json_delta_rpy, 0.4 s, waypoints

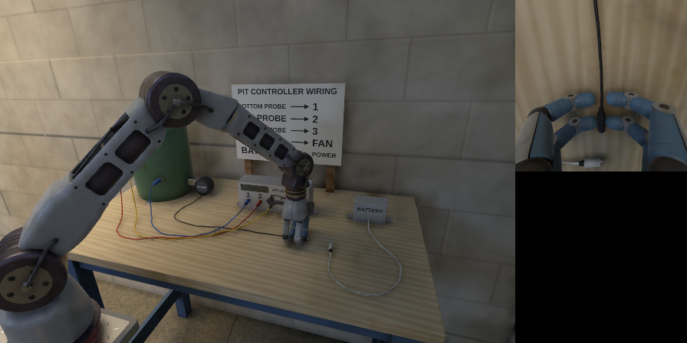R 774 -419 -3, 0 -1 -100, 100 -4 0, 13, tips 18 -14 130, 18 15 130, -18 14 130, -18 -14 130. Base. Camera -8 -601 556, 87 33 -38, 33 -94 -6

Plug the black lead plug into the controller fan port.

{"arm": {"position": {"x": 0.1, "y": 0.0, "z": -0.8}, "rotation": {"roll": 0.0, "pitch": -0.1, "yaw": 0.1}, "grip": 0.01, "thumb": {"thumb_x": 0.0, "thumb_y": 5.7, "thumb_z": 0.7}, "index": {"index_x": 0.0, "index_y": -7.3, "index_z": 0.7}, "middle": {"middle_x": 0.0, "middle_y": 0.1, "middle_z": 0.8}, "ring": {"ring_x": 0.0, "ring_y": 0.3, "ring_z": 0.8}}}
